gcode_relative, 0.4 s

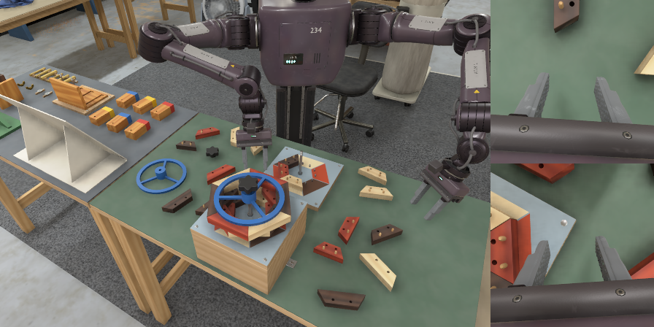R 399 -166 57, 40 3 -91, 6 -100 0, 52. L 586 298 56, 12 -38 -91, -95 -30 0, 52. Base. Camera 1264 -133 822, -75 -6 -65, -3 100 -5

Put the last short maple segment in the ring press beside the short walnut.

T1 G91 G1 X0.1 Y-0.9 Z-0.2
T2 G91 G1 X0.2 Y-1.1 Z0.3
M100 (base) -1.8 22.3 -4.1
